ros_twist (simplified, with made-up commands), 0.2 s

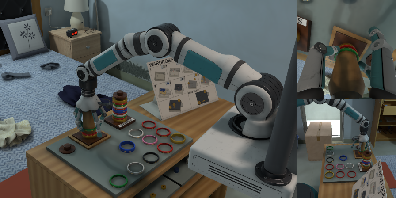R 751 3 87, 0 0 -100, 62 79 0, 67, tips 0 -41 146, 89 -29 145, 24 34 147, -25 33 147, -89 -29 145. Base. Camera -166 942 908, 49 -74 -47, -82 -57 5

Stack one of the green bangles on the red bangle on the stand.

twist: {linear: {x: 0.000, y: 0.000, z: 0.000}, angular: {x: 0.00, y: 0.00, z: 0.00}}
gripper: {position: 0.068}
thumb: {thumb_x: 0.000, thumb_y: -0.008, thumb_z: 0.000}
index: {index_x: 0.000, index_y: 0.000, index_z: 0.000}
middle: {middle_x: 0.005, middle_y: 0.003, middle_z: 0.000}
ring: {ring_x: -0.003, ring_y: 0.008, ring_z: 0.000}
little: {little_x: 0.000, little_y: 0.000, little_z: 0.000}
cmd_vel: {linear: {x: 0.000, y: 0.000}, angular: {z: 0.00}}
